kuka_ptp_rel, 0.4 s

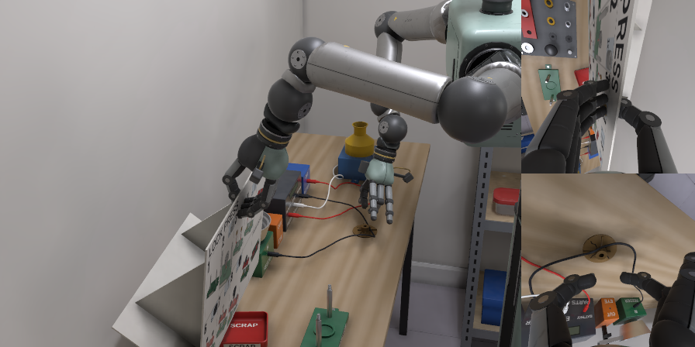R joints 68 60 -123 134 -23 -46 23, 311 -157 67, 26 27 -92, -34 93 18, 31, tips 0 -25 129, 23 103 129, 0 24 131, -23 103 129. L joints 138 73 -126 110 -74 4 -61, 550 420 399, 41 -5 -91, 90 -11 41, 0, tips 0 9 144, 23 -7 146, 0 -7 146, -23 -7 146. Torso joints 849. Base. Camera 336 1607 1056, 13 -89 -44, -99 -13 -4

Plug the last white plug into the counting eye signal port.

R: PTP_REL {A1 0.01, A2 -0.06, A3 -0.01, A4 0.04, A5 -0.04, A6 -0.10, A7 0.08}
R: GRIP(31.5)
L: PTP_REL {A1 0.03, A2 0.16, A3 0.01, A4 0.29, A5 0.07, A6 -0.36, A7 0.09}
